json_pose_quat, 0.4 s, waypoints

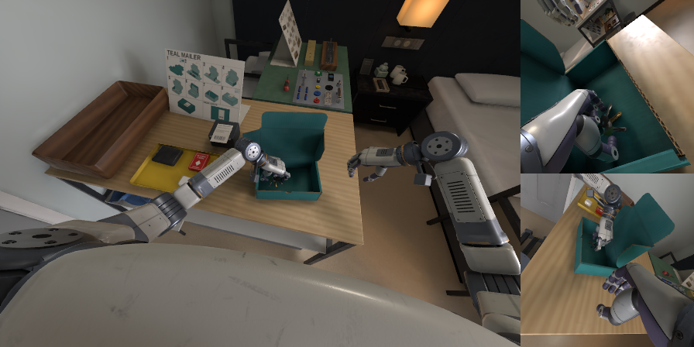R 497 -256 1028, -1 0 -100, 34 94 0, 31, tips 15 24 124, 21 70 125, 4 70 126, -12 70 122, -27 72 109. L 508 29 886, 0 0 -100, -25 97 0, 34, tips 14 -13 113, 15 -80 113, 6 -44 69, -10 -40 61, -22 -40 55. Base. Head 11 57. Camera 116 14 1543, 53 11 -84, 20 -98 0
{"right": {"position": [0.497, -0.256, 1.028], "rotation": [0.005, -0.175, -0.985, 0.001], "gripper": 0.031, "thumb": [0.015, 0.024, 0.124], "index": [0.021, 0.070, 0.125], "middle": [0.004, 0.070, 0.126], "ring": [-0.012, 0.070, 0.122], "little": [-0.027, 0.072, 0.109]}, "left": {"position": [0.508, 0.029, 0.886], "rotation": [0.002, -0.126, 0.992, 0.001], "gripper": 0.034, "thumb": [0.014, -0.013, 0.113], "index": [0.015, -0.080, 0.113], "middle": [0.006, -0.044, 0.069], "ring": [-0.010, -0.040, 0.061], "little": [-0.022, -0.040, 0.055]}, "base": [0.000, 0.000, 0.000], "head": [0.199, 1.001]}

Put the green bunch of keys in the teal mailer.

{"right": {"position": [0.498, -0.256, 1.028], "rotation": [0.006, -0.175, -0.985, 0.001], "middle": [0.004, 0.069, 0.125], "ring": [-0.012, 0.071, 0.122]}, "left": {"position": [0.508, 0.031, 0.934], "rotation": [0.001, -0.131, 0.991, -0.001], "gripper": 0.039, "thumb": [0.015, -0.010, 0.113], "index": [0.015, -0.084, 0.113], "middle": [0.006, -0.044, 0.074], "ring": [-0.010, -0.040, 0.064], "little": [-0.021, -0.039, 0.058]}, "base": [0.000, 0.000, 0.001]}
